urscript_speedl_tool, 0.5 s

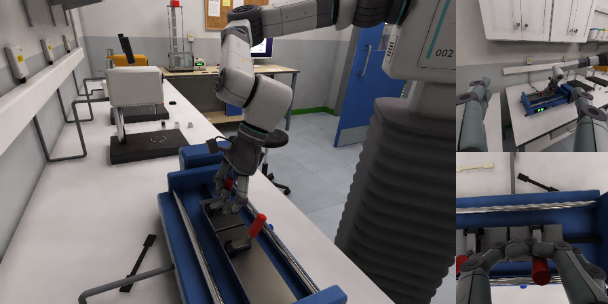R -4 335 435, -35 92 -15, -39 0 92, 27, tips 0 -29 139, 12 -21 107, -12 51 147. L 551 -34 255, -100 7 0, 0 4 100, 126, tips 0 75 145, 12 -74 147, -12 -74 147. Camera 1316, 1 44 90, 100 -3 0

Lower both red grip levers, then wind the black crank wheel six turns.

speedl(in_tool([-0.025, 0.000, -0.010, -0.01, -0.01, -0.01]), a=5) # right
rq_move(201) # right
set_thumb([0.000, 0.000, 0.000]) # right
set_index([0.000, 0.005, 0.005]) # right
set_middle([0.000, 0.000, 0.000]) # right
speedl(in_tool([0.000, -0.001, 0.001, 0.00, 0.00, 0.00]), a=5) # left
rq_move(0) # left
set_thumb([0.000, 0.000, 0.000]) # left
set_index([0.000, 0.000, 0.000]) # left
set_middle([0.000, 0.000, 0.000]) # left
